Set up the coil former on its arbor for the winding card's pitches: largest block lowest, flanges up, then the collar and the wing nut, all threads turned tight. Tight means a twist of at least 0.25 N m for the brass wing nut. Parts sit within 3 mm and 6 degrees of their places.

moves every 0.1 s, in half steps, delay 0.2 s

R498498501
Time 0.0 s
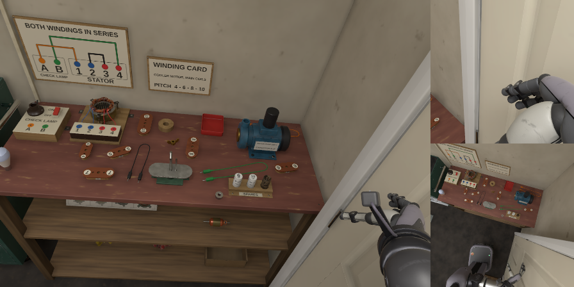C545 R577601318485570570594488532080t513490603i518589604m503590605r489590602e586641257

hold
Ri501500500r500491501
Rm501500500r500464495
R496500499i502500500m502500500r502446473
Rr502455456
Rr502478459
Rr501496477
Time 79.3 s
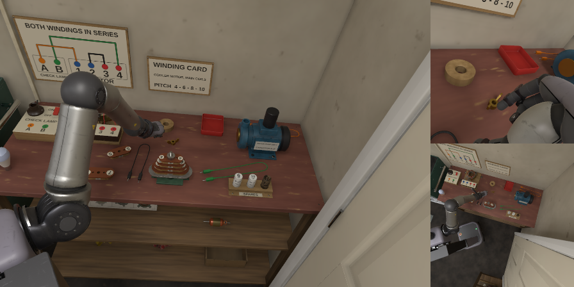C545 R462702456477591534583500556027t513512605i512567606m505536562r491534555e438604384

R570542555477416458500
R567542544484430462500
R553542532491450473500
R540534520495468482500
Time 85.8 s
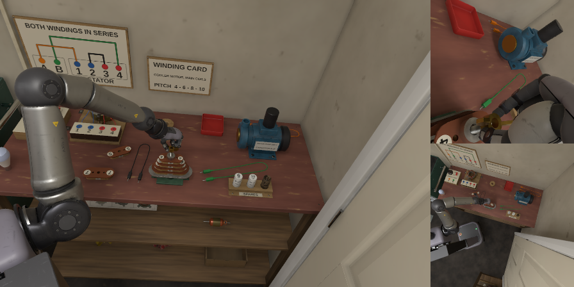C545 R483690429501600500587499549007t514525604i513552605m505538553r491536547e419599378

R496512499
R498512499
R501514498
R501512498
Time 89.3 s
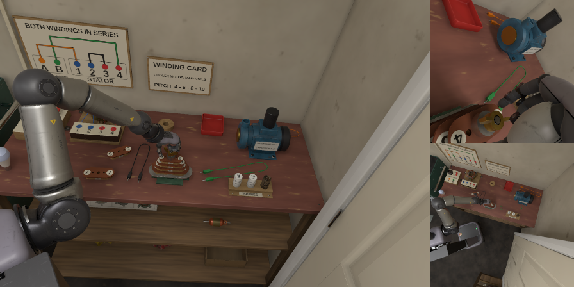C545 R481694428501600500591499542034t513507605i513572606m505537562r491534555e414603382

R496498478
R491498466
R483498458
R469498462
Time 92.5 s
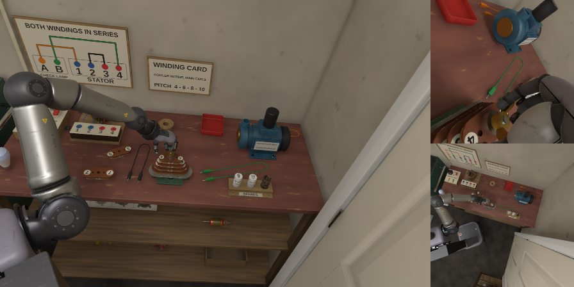C545 R479695430500600500595500532032t513507605i514567605m505537562r491534555e408607384

R453500468i498503500
R446500493
R446500516i498496500
R459500536i499493500
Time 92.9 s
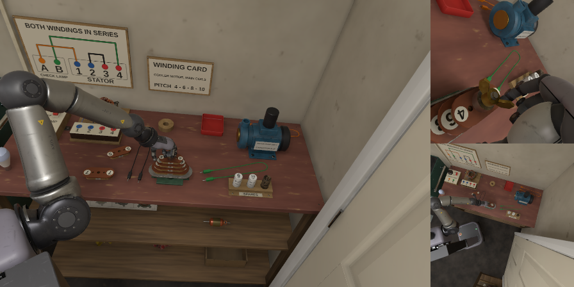C545 R478695422500600500595500532036t513507605i514575605m505537562r491534555e406604379

R477498552i500491500
R502500559i503492501
R527500551
R543500531i503496501
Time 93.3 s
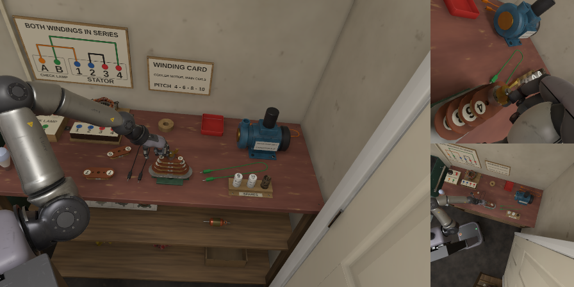C545 R471695424500600500595500531036t513507605i510575605m505537562r491534555e400607380

R552500508i502500500
R549500481i501503500
R537498458i500505500
R515498446i500506500
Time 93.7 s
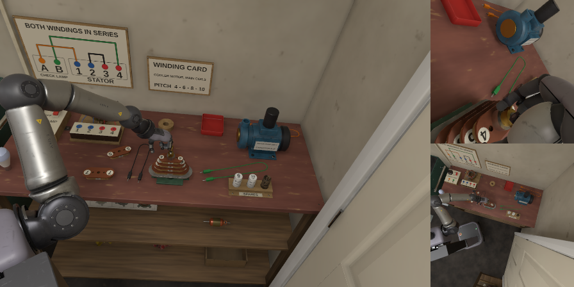C545 R474695431500600500595500532031t513507605i513566606m505537562r491534555e405609384

R491498443i499506500
R470498452i499505499
R453498468i498503499
R444498492
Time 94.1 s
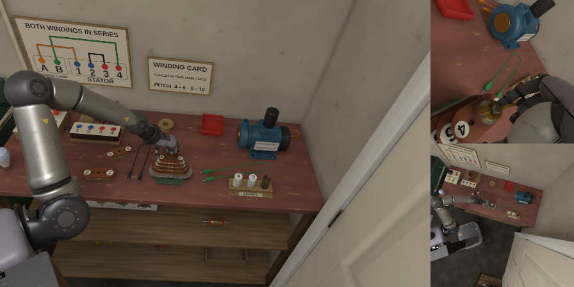C545 R480695425500600500595500532034t513507605i514571606m505537562r491534555e409605382

R446500516i498496500
R461500537i499493501
R479498552i500492501
R504500559i502492501
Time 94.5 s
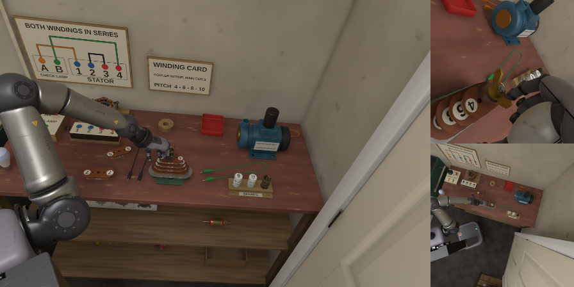C545 R473695422500600500595500531038t513507605i511579604m505537562r491534555e402605379

R527500551
R543500531i503497500
R552500506
R549500483i502503500
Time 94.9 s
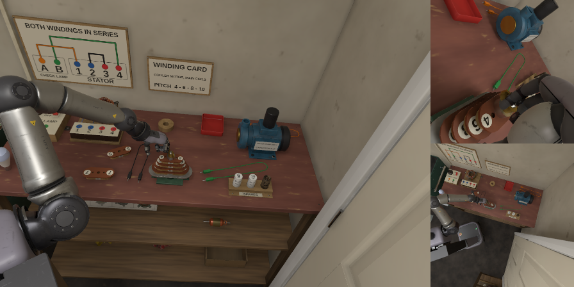C545 R472695429500600500595500531033t513507605i511568605m505537562r491534555e401609383

R536498467i501505501
R519498462i500506501
R505498462i499505500
R502500478i499505500
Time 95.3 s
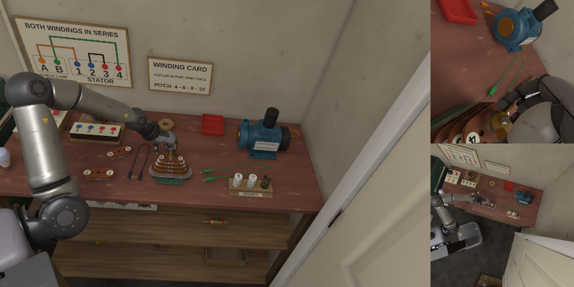C545 R479695429500600500595500532032t513507605i514567605m505537562r491534555e409607385

R509502498i498504499
R515504513
R515504521i498501499
R512504518i499499500
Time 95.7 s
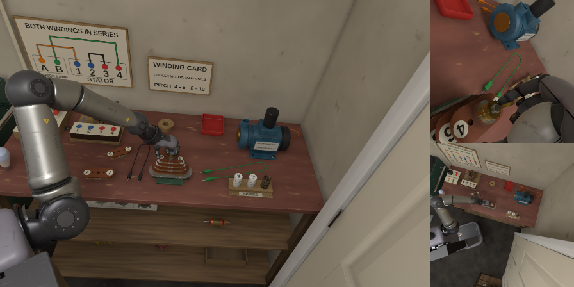C545 R480695426500600500595500532035t513507605i514573606m505537562r491534555e410605383

Ri500498500
R501500504
hold
hold
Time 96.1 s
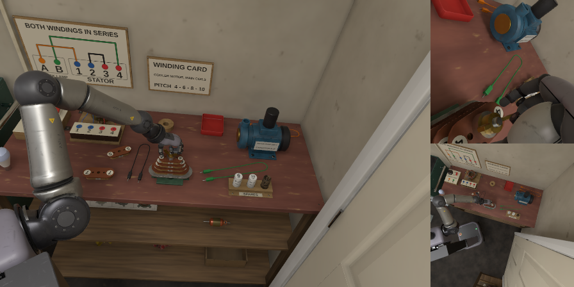C545 R483696429500600500595500532035t513507605i512573605m505537562r491534555e412607386

Ri500499500
R499498498500498500500t500504500i500494500
R499496498500496500500
R499496498500492500500t500504500i500494500
R499496498501492498500t500504500i500495500
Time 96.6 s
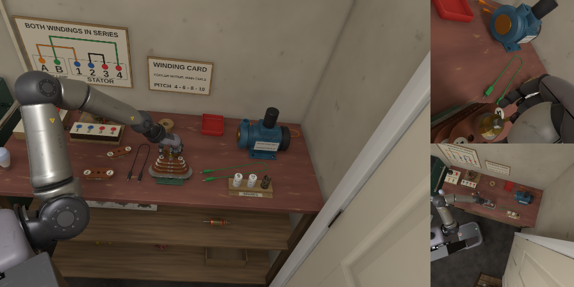C545 R483696429500600500595500532033t513508605i513570605m505537562r491534555e412607386

Rt500504500i500495500
Rt500504500i500496500
Rt500504500i500495500
Rt500504500i500496500
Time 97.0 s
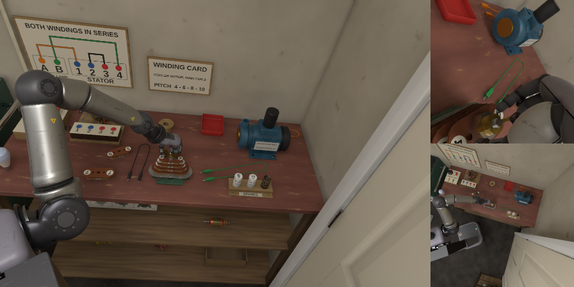C545 R483696429501600500593499536024t513513605i513563605m505537562r491534555e413606385

Rt500504500i500496500
Rt500505500i500496500
Rt500505500i500496500
R499498498500502500500t500505500i500496500
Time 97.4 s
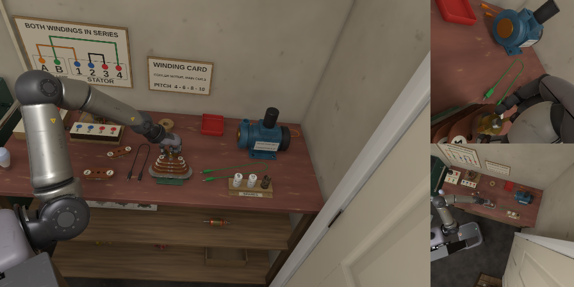C545 R483696429501600500593499536018t513517605i513559605m505537562r491534555e413606385

R499498498500516500500t499505500i500496500
R499498498500532500500t499505500i500496500
R498500499500550500500t499500500i500495500
R498500499500562500500t500506499i500495499
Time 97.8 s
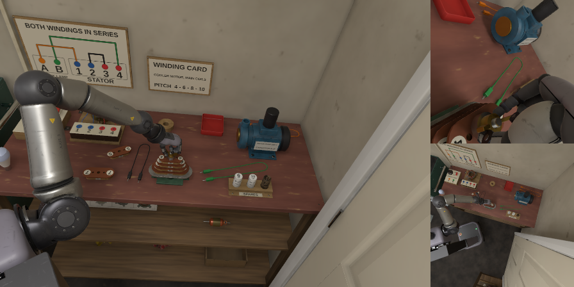C545 R483696429501600500595499532010t513522605i513554605m506537562r491534555e413606385

R498500499500572500500t502517495i502485495m500500498r500500498
R497500497500578500500t504522492i503481492m500500497
R497500497500580500500t505514496i502488496r500500497
R499498498500582500500t505515496i502487496m500500497
